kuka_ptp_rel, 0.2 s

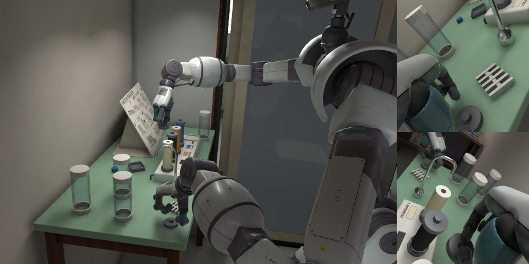R joints 81 61 -62 96 107 -67 -54, 681 -292 183, 1 4 -100, 18 98 4, 2, tips 24 41 132, 28 71 135, 9 55 78. L joints 37 51 -43 129 30 -63 29, 531 137 26, 4 -2 -100, -86 50 -4, 29, tips 24 -24 133, 25 -92 135, 9 -54 93. Torso joints 497. Base. Camera 315 1028 663, 15 -93 -34, -98 -18 6

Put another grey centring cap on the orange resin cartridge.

R: PTP_REL {A1 -1.35, A2 5.15, A3 0.60, A4 5.16, A5 -2.19, A6 4.69, A7 7.89}
R: GRIP(0.0)
L: GRIP(28.6)
